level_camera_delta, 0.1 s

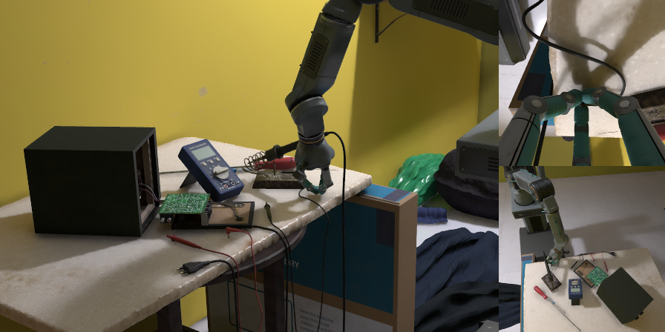R 142 736 1898, 13 93 33, -53 -22 82, 4, tips 0 -7 146, 7 3 146, -14 7 146. Camera 760, -1 33 94, 100 4 0

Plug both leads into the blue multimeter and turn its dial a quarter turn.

R500500500500500500496t500502499i495499498m504498499
